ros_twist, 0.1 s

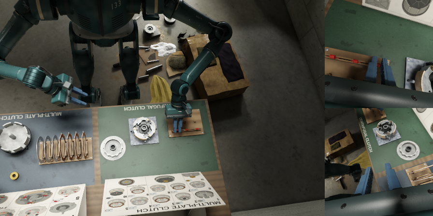R 420 -94 1025, 10 66 -75, 99 -14 1, 29. L 535 298 872, 65 -1 -76, 0 -100 1, 10. Base. Camera 870 35 2036, -35 17 -92, 13 98 13

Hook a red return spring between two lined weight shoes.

right_twist: {linear: {x: 0.000, y: 0.000, z: 0.000}, angular: {x: 0.00, y: 0.00, z: 0.00}}
right_gripper: {position: 0.029}
left_twist: {linear: {x: -0.054, y: -0.115, z: 0.121}, angular: {x: -0.01, y: -0.01, z: -0.26}}
left_gripper: {position: 0.000}
cmd_vel: {linear: {x: 0.000, y: 0.000}, angular: {z: 0.00}}
